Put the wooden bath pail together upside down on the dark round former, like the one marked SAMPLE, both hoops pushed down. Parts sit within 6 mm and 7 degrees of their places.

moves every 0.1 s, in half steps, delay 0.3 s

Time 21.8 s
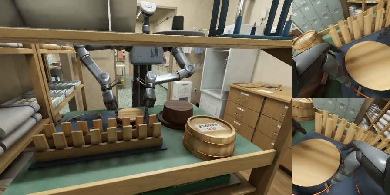C519 R452589437527596506512502401066t517487622i529604624m506536573r488533568e379493507 L499589447474596494470498595068t517513622i529394623m506464573r488467568e584536517

R496520499 L495522504498502501500
R494538500499500502500 L489542507
R496542501 L491544507
R500534500 L494536502e492506500
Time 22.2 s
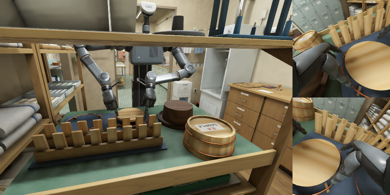C519 R452589437527596506512502401067t517487622i529606624m506536573r488533568e379493507 L499590447474596494470498595068t517513622i529394623m506464573r488467568e584536517

R504522501 L494522500
R509510502 L493510498
R509504504 L491502498
R512500505 L487500497
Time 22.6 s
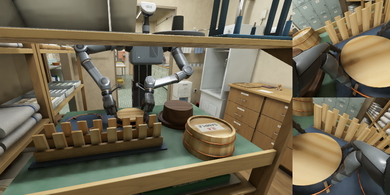C519 R451598437526596505512502401067t517487622i529606624m506536573r488533568e380499507 L497599448474596494470498596067t517513622i529394623m506464573r488467568e582538518

R516500504 L483500498
R518500503i500498501 L483498498
R518498503t502501501i499495502 L485498498t503499501
R516496504t506504502 L487494499501502502500t506497501i500503501
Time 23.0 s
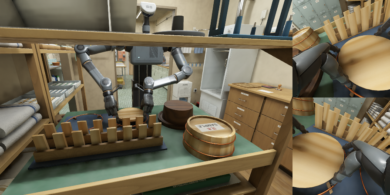C519 R453598437526597505511502401068t516487622i529607623m506536573r488533568e380501507 L496599447474596493470498595069t516514622i529393623m506464573r488467568e580539517

R516486506t510506503i499492503 L492484502t510495502i500505502
R519472507t513509504e499478490 L496470501t513493503i500506502
R524452506t515513504i499493502 L499452502t515491503i499506502
R531438506 L503436503500500500500e516484491
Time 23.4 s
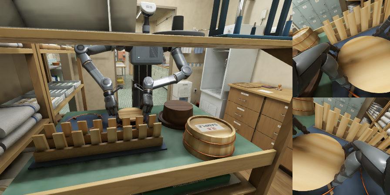C519 R454598437525597505511502401071t513484620i529607623m506536573r488533568e381502507 L495599447474596494470498595070t514515621i529393623m506464573r488467568e579539517

R541424505499494498500 L512420507500496500500e523480492
R553414504499492498500t502512504i500499501 L522412511501492502500e528480496
R576426506502492499500i500494502 L541424514501492502500t499499500i500502500e540482510
R600448510502492499500 L564446515500492500500t498498500i500503501e552482523
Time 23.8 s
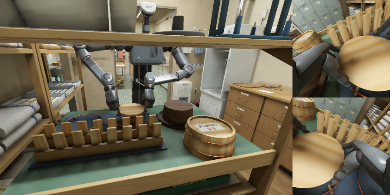C519 R456588437525597505512502401068t517487621i529606623m506536573r488533568e380495505 L498589447474596494470498595068t517513622i529393623m506464573r488467568e583537516

R615470510499492498500t508506502i499494502 L581472517500492500500t497495501i500506502e560482537
R617486509499490498500t512504502 L585490516501494502500e563480547
R617494511500490500500t515504502 L588498517500496500500t503496502i499506503e562474553
R617496511500490500500 L586496518500496500500t507497502e561468556
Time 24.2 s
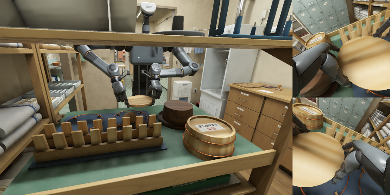C519 R471575438525597507518502402065t513491622i529608623m506536573r488533568e381490501 L511575450474596492463498593069t515513621i529391622m506464573r488467568e593533519

R617494511499490498500 L586496518498496501500e557464557
R617494511501490498500 L586498518498496501500e553462558
R617494511502492499500 L586498518498496501500t507498501i500505502e547458558
R617496511502492499500 L586496518500496500500t509495502i499508503e543452557
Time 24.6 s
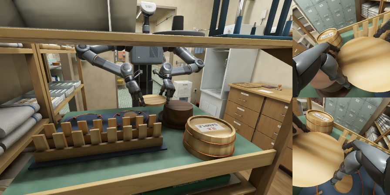C519 R490575438524597508523502403067t517488622i529607623m506536573r488533568e391502490 L530575452475596491457498590070t513513621i529391622m506464573r488467568e607527531

R615496512499492498500 L583496516500496500500t512494502i499510503e538448554
R611494513499492498500t501507502i499494502 L581498515498496501500t513494502i499512504e532446549
R601494512499494498500 L570498514498496501500t513497501i499512504
R588498511501496498500 L557500511498496501500i499508503
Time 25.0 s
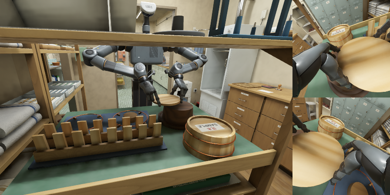C519 R512575440523597510530503405067t517488622i529607623m506536573r488533568e405512480 L551575456475596489452498588070t515515621i529392623m506464573r488467568e618517545

R565504511501496498500t507505502 L537506506
R544508511499496498500t513504502 L519508503500500500500
R526506511t516503502 L502504499
hold
